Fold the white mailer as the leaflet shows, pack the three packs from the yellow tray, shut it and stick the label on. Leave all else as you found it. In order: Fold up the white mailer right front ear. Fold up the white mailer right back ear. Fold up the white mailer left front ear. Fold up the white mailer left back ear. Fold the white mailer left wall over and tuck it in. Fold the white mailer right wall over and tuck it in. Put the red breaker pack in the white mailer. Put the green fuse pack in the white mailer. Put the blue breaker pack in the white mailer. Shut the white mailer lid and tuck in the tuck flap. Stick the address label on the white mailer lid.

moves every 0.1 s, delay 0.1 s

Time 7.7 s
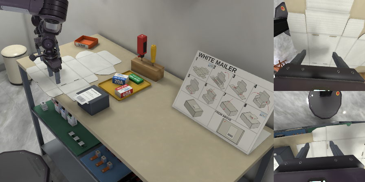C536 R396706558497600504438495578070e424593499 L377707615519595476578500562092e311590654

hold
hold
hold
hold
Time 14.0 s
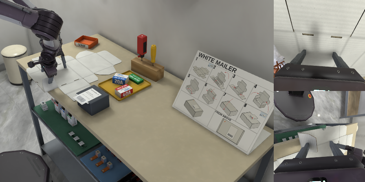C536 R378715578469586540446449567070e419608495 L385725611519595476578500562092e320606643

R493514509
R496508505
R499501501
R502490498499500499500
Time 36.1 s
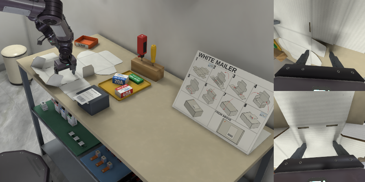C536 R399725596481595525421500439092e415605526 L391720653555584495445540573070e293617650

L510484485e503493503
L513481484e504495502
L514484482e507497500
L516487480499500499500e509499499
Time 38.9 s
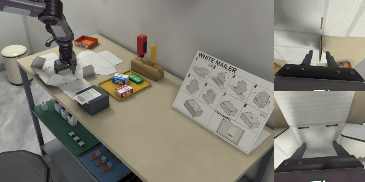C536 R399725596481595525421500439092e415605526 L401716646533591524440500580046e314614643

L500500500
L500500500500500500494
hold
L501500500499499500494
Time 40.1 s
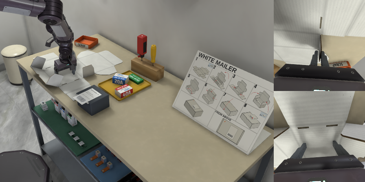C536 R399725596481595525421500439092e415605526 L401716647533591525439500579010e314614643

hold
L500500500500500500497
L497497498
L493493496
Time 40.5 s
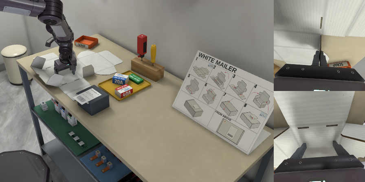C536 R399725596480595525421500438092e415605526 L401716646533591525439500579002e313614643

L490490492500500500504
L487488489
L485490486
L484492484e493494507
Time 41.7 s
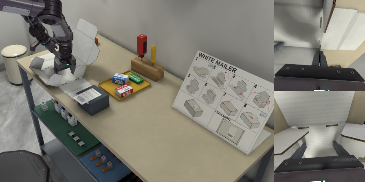C536 R398725596480595524423500436092e414605527 L382716633534590527438500578003e301614649

R500505496 L493518491
R499494496500505499494 L497512495
R495476499502517499500 Le505499499
R491460503505529500500
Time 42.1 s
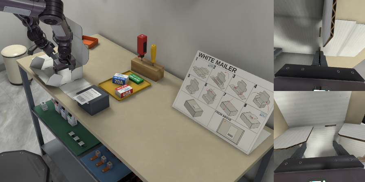C536 R398723595482595525419500441092e415604525 L380720631534590526439500579003e299617648

R494463498506534500500e512490470
R500474494505535499494
R504480493505535499500
R506483491505534500494
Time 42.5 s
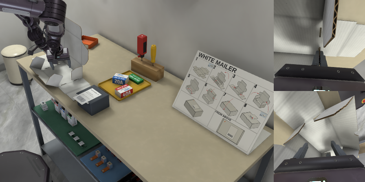C536 R397708594502592538400505495080e421601510 L380720631534591526439500579002e300616648

R507484489505534500500e501505483
R507486487505535499494e500505488
R507491482505535499500e498510487
R509496477505534499494e497513485
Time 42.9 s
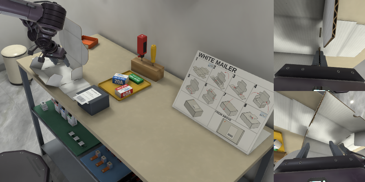C536 R400702589521589539409504541068e421603504 L380720631534591526439500579002e300616648

R511500472505534500500e496514485
R511501472505532500494e494515486
R506501482503520499500
R501501494501506499494
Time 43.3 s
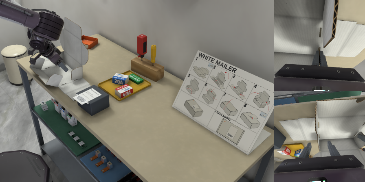C536 R404702577540587530439500579056e419610496 L380720631533591526439500579002e300616648

hold
R500500500500500500494
R499503500501500499500
R495515498504499495500e501497510
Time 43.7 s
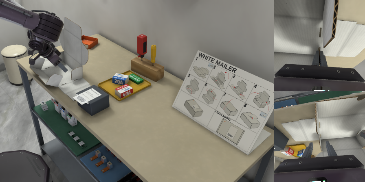C536 R405702577540586531440500580044e419610496 L380720631534591526439500579002e300616648

R491529494507499491500e502495522
R490534492508500489500e498498537
R490533491508499489500e492503549
R493528494508499490500
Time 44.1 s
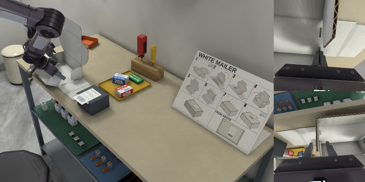C536 R400716575552575540439500579044e418609511 L380720631534591526439500579002e300616648

R499519499
R503510502500500500500
R505506503496500505500
R507504505494500508500
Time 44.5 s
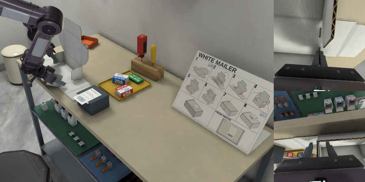C536 R400721575555572542439500579044e415612517 L380720631534591526439500579002e300616648

R510505506493500510500
R511506507492500510500e501504483
R512506507493500509500
R513505508495500507500
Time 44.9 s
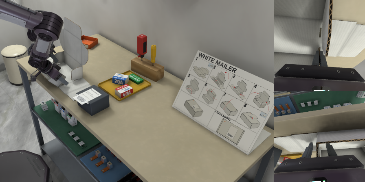C536 R404722578543584534438500579044e416613507 L380720631534591526439500579002e301616648

R515503509
R515502509499500500486
R514502509
R512503509500500499478
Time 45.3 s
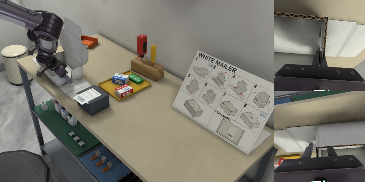C536 R409723582539587530438500579044e416613507 L380720631534591526439500579002e301616648

R510504508
R507504507501500500500
R503503505
hold
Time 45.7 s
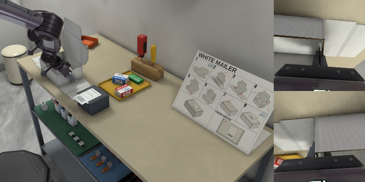C536 R413723585539587531438500579022e416614509 L380720631534591526439500579002e300616648

R501502501500501500478
R501502500
R500502499500500499500
hold
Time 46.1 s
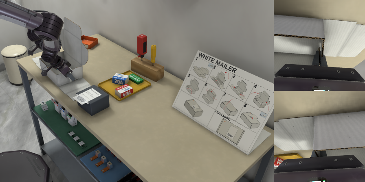C536 R413723585539587530439500579002e416614509 L380720631534591526439500579002e300616648

hold
hold
L498504498499501501528
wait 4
L500501500
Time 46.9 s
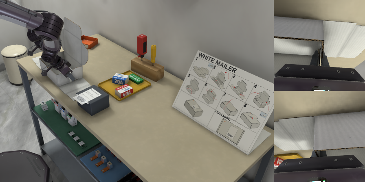C536 R413723586539587530439500579002e416614509 L380721630533591525439500580025e301616648

hold
hold
L496492497
L490473492
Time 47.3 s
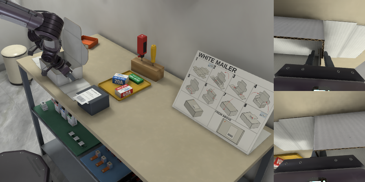C536 R413723586539587530439500579002e416614509 L379720630533591525439500580030e300616649

L483458491499500501540
L479454495498500502500e483482513
L476462507496500505500
L474480525493499509500
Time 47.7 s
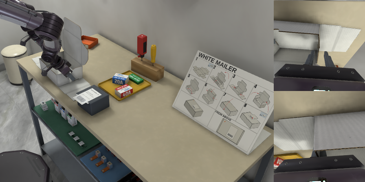C536 R413723586539587531438500579002e416614509 L372704628531592522440501580040e294611653

L472497539491499512500
L471506544491499512500
L470513542493499511500e490492504
Re499500505 L471520539495500509500e494496502
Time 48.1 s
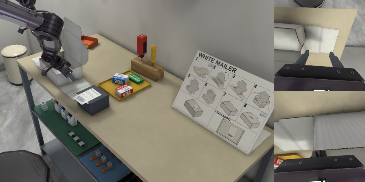C536 R413723586539587531438500579002e416614509 L360703645515598511438500579070e285605657

L471524537496500507500e495501500
L471527535496500506500e497503499
L472526533496500505500
L474523531497500505500
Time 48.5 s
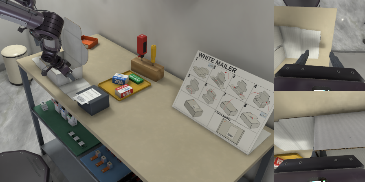C536 R413723586539587531438500579002e416614509 L348714661504600504439499579070e282604657

L480518523498500504500
L491509511499500502500
hold
hold
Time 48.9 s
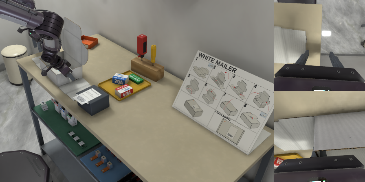C536 R413723586539587531438500579002e416614509 L341721670500600501439499579070e283606656

L499499499
L499501499
L499506499
L499510499
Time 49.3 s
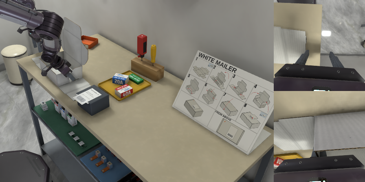C536 R413723586539587531438500579002e416614509 L341721669500600501439499579070e283606656

L498509499501499501500
L499506498
L502506497
L503506495
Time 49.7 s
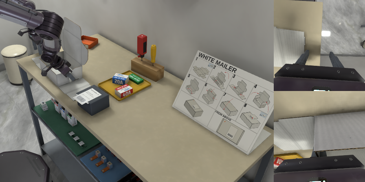C536 R413723586540586531439500579002e416614509 L341726669499600502438498578070e285609655

L504503493
L504500494
L504500495
L503497496499500499500
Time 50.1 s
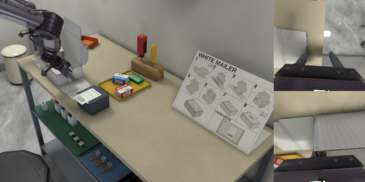C536 R413723586540586531438500579002e416614510 L342726668499600502438498578070e286610655

L503492496497500497500
L504487495494501495500
L505483493491501493500
R500502499 L507482490490500491500
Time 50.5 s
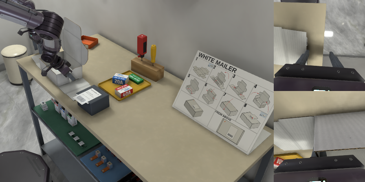C536 R413723586540586531438500579002e416614509 L342722667505600494438507578069e281608656

L510483487490500491500
L512484485491500493500
L513485483493500495500
L509488489e501495502
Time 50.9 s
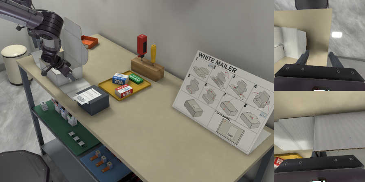C536 R413723586540587531438500579002e416614509 L345716664514598483439522576069e277606657

L496494505501501501500
L485504518506500504500
L484521519507500505500
L488529512506500505500
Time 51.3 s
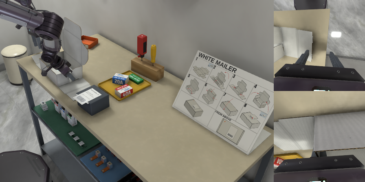C536 R413723586540587531439500579002e416614509 L343716667511598487439517577070e277604657

L495517505
hold
L499499499
hold
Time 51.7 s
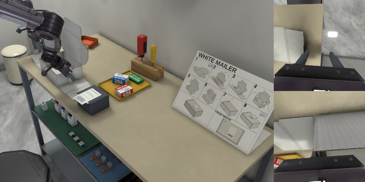C536 R413723586539587531439500579002e416614509 L341723669508599490439512578070e280607656

L500499499
hold
L501498499
hold
L500498498
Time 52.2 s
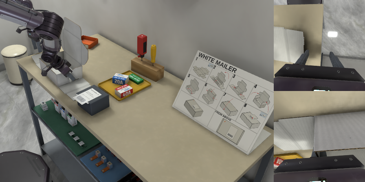C536 R413723586539587531438500579002e416614509 L341722669508599490439512578070e280607656

hold
hold
L503507495506500504500
L507513491509500507500
L509506488499500500500
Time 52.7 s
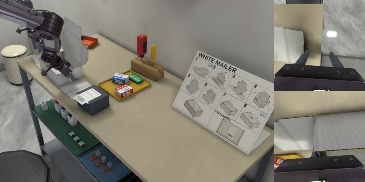C536 R413723586540586531438500579002e416614509 L341725668504600496438506579070e283609655

L508495489487500490500
L510490486481500484500
R498502499 L511489484480500484500e493499500
L512487483486501488500e497499500
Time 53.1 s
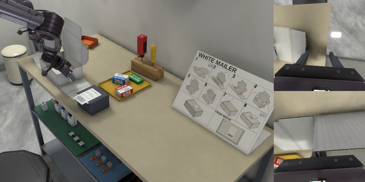C536 R413723586539587531438500579002e416613509 L345723665518596478440528575069e279609655

L513486483492501493500e497499500
L514486480491500493500
L516486478488500490500
L516484478488500490500
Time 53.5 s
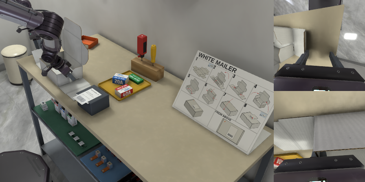C536 R413723586539587531438500579002e416614509 L350717657529588463445548569070e276609655

L517482477489500491500
L519481475491500493500
L520482473494500495500
L521483472497500497500
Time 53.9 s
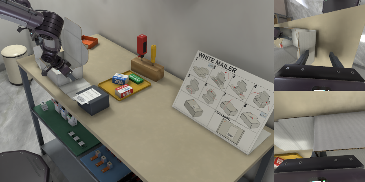C536 R413723586540586531438500579002e416614509 L358710648539577450452564560070e275610655

L522486472
L523490470e511502499
L524494469e515503499
L522499471503500502500
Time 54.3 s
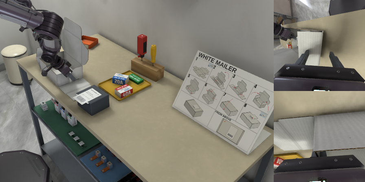C536 R413723586540586531438500579002e416614509 L366705637541575449453566559070e276610655

L520502474505500504500
L516505479508501506500
L512508484511500508497
L510512491515497506500
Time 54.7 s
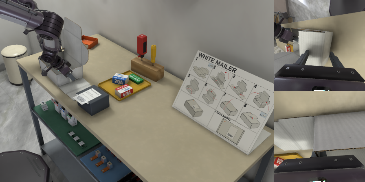C536 R413723586540586531438500579002e416614510 L376706625535582456449557565070e286613653

L509514496520495503490
L507515500522494502500
L504516505523495502489
L502516507522496502500
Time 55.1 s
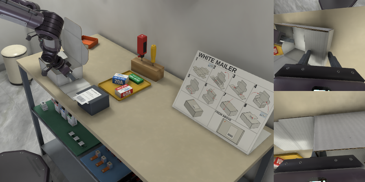C536 R413723586540587531439500579002e416614510 L379711623533592480442537573060e290615652

L502515507521497502486e519506493
L500514509520498501500
L502511508518499499490
L500510508514499499486
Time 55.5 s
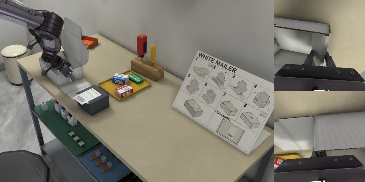C536 R413723586540587531439500579002e416614510 L380718627531594515438508578031e297618648

L499506507509500498479
L497501506505500498500
L497496503
L498495503
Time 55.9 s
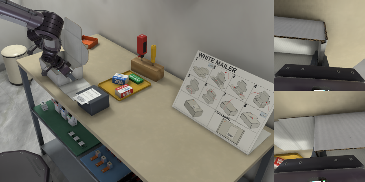C536 R413723586539587531439500579002e416614509 L379720630533591526438500579009e297619648

hold
hold
L500498501
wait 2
L499504501
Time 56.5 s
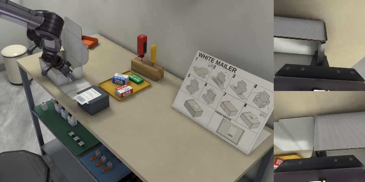C536 R413723586539587531439499579002e416614509 L379719631533591527438499579009e297619648

R499502497499500499528 L499510501
R499503499500499500500 L499514501
R498503501 L498518501
L498520500e507505494
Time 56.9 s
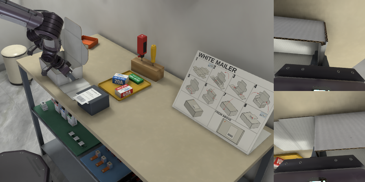C536 R413723586539587530439500579002e416614510 L379720631534590527438500579009e297619648

L498519500
L498517500
L498517500
L498517500
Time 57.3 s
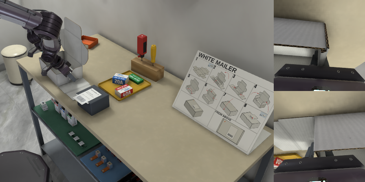C536 R413724586539587531438500579030e415614511 L379723631534590527438500579009e298620647

hold
hold
L498509500
L498504500
